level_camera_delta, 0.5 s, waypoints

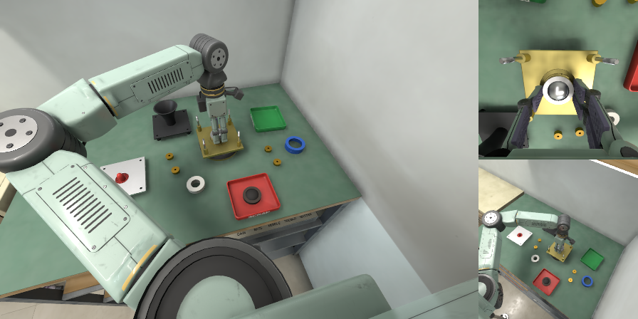R -71 445 466, 0 100 0, 31 0 -95, 52. Base. Head -15 52. Camera 519, 0 79 62, 100 0 0

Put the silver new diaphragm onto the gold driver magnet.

R500509500500500500494 B500500500
